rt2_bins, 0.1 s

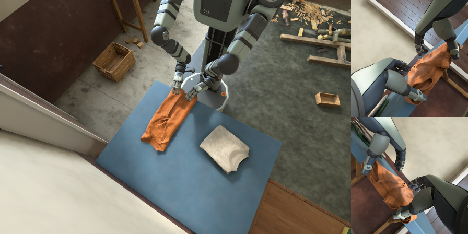R 421 -39 848, 65 23 -73, 68 25 69, 77, tips 12 -5 104, 18 84 105, 3 84 105, -11 85 102. L 421 49 850, 64 -24 -73, -69 25 -68, 77, tips 12 5 105, 18 -84 105, 3 -84 106, -11 -84 102. Base. Camera 872 258 1748, -30 -23 -93, -51 86 -5

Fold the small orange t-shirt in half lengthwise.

0 128 128 130 128 128 128 13 128 128 128 128 128 128 128 128 128 128 128 128 128 128 130 128 128 128 13 128 128 128 128 128 128 128 128 128 128 128 128 128 128 128
